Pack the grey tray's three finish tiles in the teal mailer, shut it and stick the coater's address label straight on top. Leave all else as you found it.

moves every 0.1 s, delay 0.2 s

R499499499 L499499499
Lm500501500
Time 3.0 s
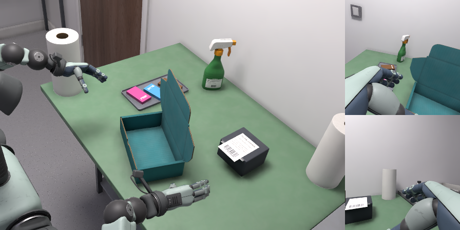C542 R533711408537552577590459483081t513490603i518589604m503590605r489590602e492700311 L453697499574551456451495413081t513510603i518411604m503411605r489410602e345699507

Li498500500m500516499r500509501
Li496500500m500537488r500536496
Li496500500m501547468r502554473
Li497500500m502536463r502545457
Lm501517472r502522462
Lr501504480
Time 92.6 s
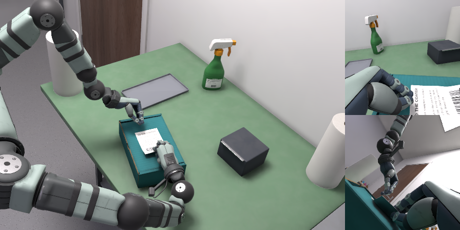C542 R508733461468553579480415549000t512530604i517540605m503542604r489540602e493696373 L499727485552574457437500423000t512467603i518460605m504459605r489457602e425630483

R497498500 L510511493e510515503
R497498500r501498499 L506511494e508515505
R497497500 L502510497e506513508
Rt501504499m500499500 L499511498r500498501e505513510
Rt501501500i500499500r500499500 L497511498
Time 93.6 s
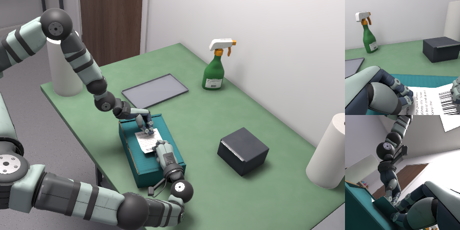C542 R508733461468553578480415549000t511528604i517539605m503542605r489541602e493696373 L505733482553574458437501422000t512467603i518460605m504459605r491463598e429637487

R499499500t501493500i500511501m500509500r500507500
Rt502491499i500512500m500511500r500511500
Rt502491499i500511500r500510500
hold
Rt502494500
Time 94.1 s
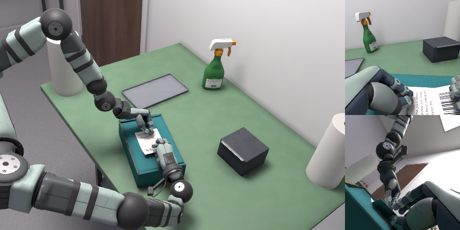C542 R508733461468553579480415549018t512521604i517551605m503553605r489552602e493695373 L505733482553574458437501422000t512467603i518460605m504459605r491463598e429637487

hold
Rt502495501
hold
Rt502495502
hold
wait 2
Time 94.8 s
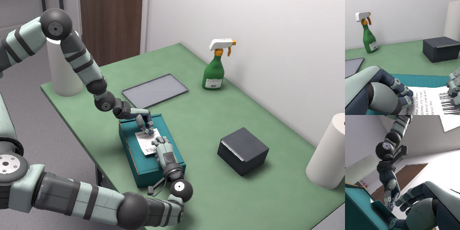C542 R508732461468553579480415549022t513520604i517554606m503554605r489555602e493695373 L505733482553574458437501422000t512467603i518459605m504459605r491463598e429637487

R500500497 Lt501496500
R501499494
R502498492
R502497491
R503497488t499497500
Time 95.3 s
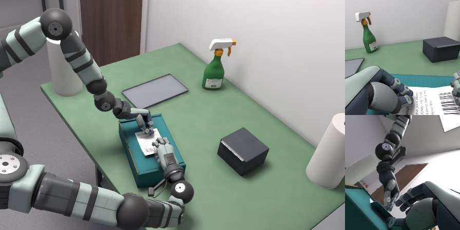C542 R509732458468553579480415549024t514518605i517554606m503554605r489555602e493695372 L504733482553574458437501422000t512466604i518459605m504459605r491463598e429637487

R504498486t499496500i501504499m500504500r500504500 L496508497
R504497486t499496499i501507499m500507500r500507500 L496502496
R504496488t499493500i500510500m500510501r500510500 L497496494
R504494487t499490499i500511500m500511500r500511500 L501496486
R504492486t499498500i500503500m500502500r500503500 L506498479500500499500
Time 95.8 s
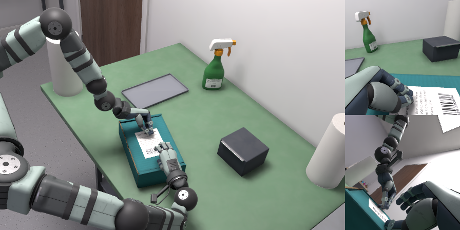C542 R512730451468553579480415549038t513512605i518562605m503563605r489563602e493694367 L504732481552574458437500422000t512466604i518459605m504459605r490459601e428636486

R503491485t499496500i500503500m500503500r500503500 L507500477e507507493
R502492486t500496500i500504500m500504500r500504500 L506503481e506510502
R502493490t500492500i500508500m500509500r500508500 L503507490e506512504
R501494494t500492500i500509500m500509500r500509500 L499511498
R500497497t500495500 L498511499
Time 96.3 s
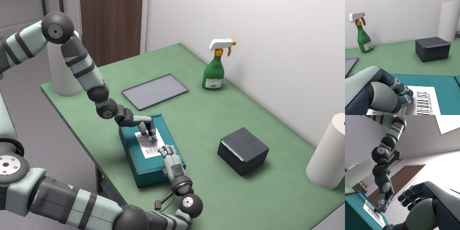C542 R514727444468553579480415549052t513505604i518569605m503570605r489570602e493693362 L508732472553574458437501422000t512466604i518459605m504459605r490460600e430639484

R500498498t500499500i500502500m500502500r500502500
R500496495t500498500i500504500m500504500r501504500 L496503497i500501500
R502493492t500494500i500507500m500507500r501507500e499499491 L496497495
R502490491t500491499i500508500m500510500r500510500e498498488 L501496486e501501497
R501489490t500491499i500510499m500511500r500509500e498497489 L507497478e505507498
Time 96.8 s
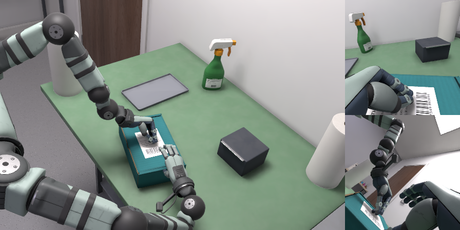C542 R515725442468553579480415549068t512498605i518578605m503578605r490579602e493692359 L508732471552574458437500422000t512466604i518458605m504459605r490460601e430639483

R501488490i500508499r500506500e499497492 L508499477i499502499e507510497
R501489492r500505500e499498494 L506503481e507512498
R500491494 L503507490e506514503
R500492495 L499511497500501500500e505514506
L497511499t501497499e504511504
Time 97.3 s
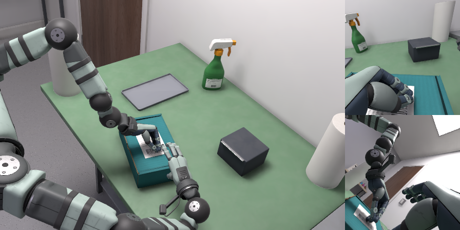C542 R517720437468553579480415549081t512489603i518588605m503589605r489590602e492689354 L512732461553574458437500422000t512466604i518458605m504459605r490460600e433643483

Li500503499
R499500500 L496510498t501496499
hold
Li499503499
hold
hold
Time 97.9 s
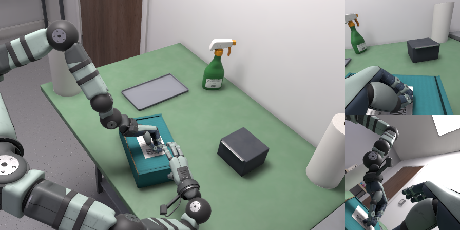C542 R517719436468553579480415549081t512489603i518588605m503589605r489590602e492689354 L512733462553574458437501423000t512465604i518458605m504459605r491462599e433644484

hold
R496496496 L495501499
R493493491 L494492501t501497499i500503499r499496503
R490491488 L490483508t500508502i501491502m499489503r498489504
R488489487 L485477515499499498500t500530502i501472503m499473504r498470505
R487488487 L475482526498499497500t500542500i502457500m500457501r499459502
R488488487 L466489535498499497500t501537498i499465498r500462498
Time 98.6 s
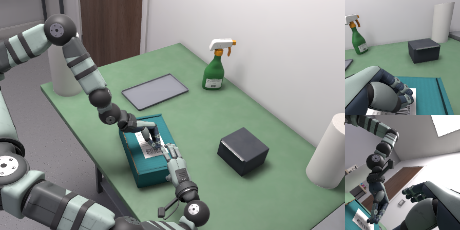C542 R515716431469553579480415549081t512489603i518588605m503589605r489590602e491683347 L509727464552574457437500422013t512474606i518448608m503448608r489449604e429638487

R490490489 L463493538497499497500i499478495r502477496
R492492491 L463494538497499497500m500490497r501489497
R495496495 L463494538498499497500t500503499
L463494538498500497500
R497499500 L462494538497500497500
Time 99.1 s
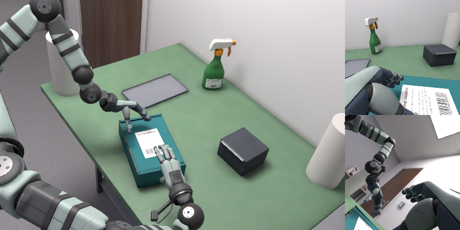C542 R511711425469553579480415549081t512489603i518588605m503589605r489590602e488677341 L490722485557569456438500421081t513510603i518415605m503412605r489410602e413632506

L463494538497499497500
L468494532498499497500
L475496525499500498500
L484498515499500499500
L492499507
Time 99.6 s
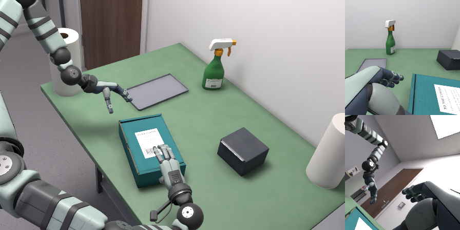C542 R510711426468553579480415549081t512489603i518588605m503589605r489590602e488677341 L473720504561565454439500420081t513511603i518415605m503411605r489410602e390634524

L497499503
hold
hold
hold
hold
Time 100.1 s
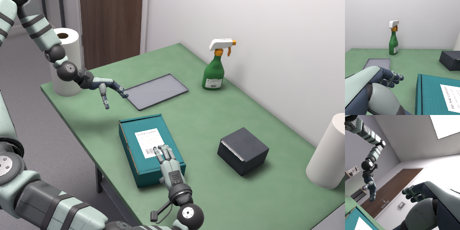C542 R511711425468553579480415549081t512489603i518588605m503589605r489590602e488677341 L471719506561564453439500420081t513511603i518414605m503411605r489410602e387635526

hold
hold
hold
hold
hold
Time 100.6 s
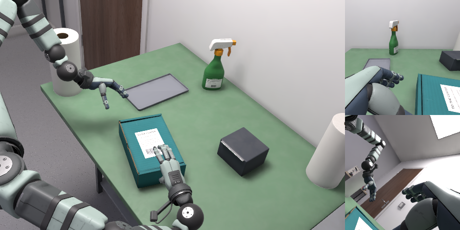C542 R511711425468553579480415549081t512489603i518588605m503589605r489590602e488677341 L471719506561564453440500420081t513511603i518414605m503411605r489410602e387635526

hold
hold
hold
hold
hold
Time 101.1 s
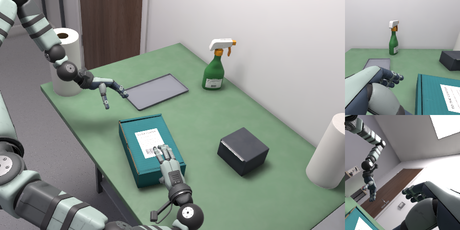C542 R511711425468553579480415549081t512489603i518588605m503589605r489590602e488677341 L471719506561564453440500420081t513511603i518414605m503411605r489410602e387635526

done
